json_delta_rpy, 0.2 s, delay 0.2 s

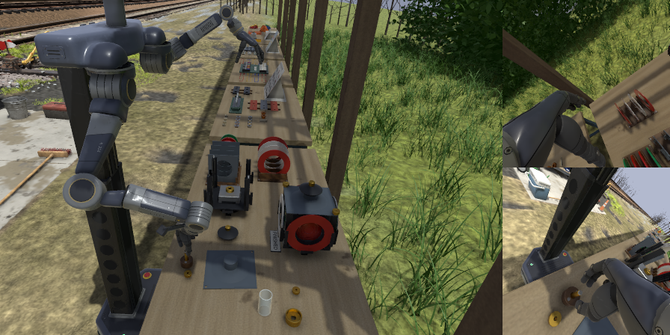R 275 -290 71, 0 0 -100, -49 87 0, 33, tips 15 22 124, 24 71 125, 6 71 125, -10 40 66, -22 39 59. L 446 517 535, 0 0 -100, -100 0 0, 96, tips 15 12 123, 21 -106 124, 4 -106 125, -13 -107 122, -28 -104 102. Base. Camera 480 -1100 841, 0 87 -48, 100 2 5

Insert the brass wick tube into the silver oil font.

{"right": {"position": {"x": 0.9, "y": 0.4, "z": -10.8}, "grip": 0.22, "thumb": {"thumb_x": 0.1, "thumb_y": 1.7, "thumb_z": 0.0}, "index": {"index_x": 0.0, "index_y": -3.2, "index_z": 0.1}, "middle": {"middle_x": 0.0, "middle_y": -2.7, "middle_z": 0.1}}}
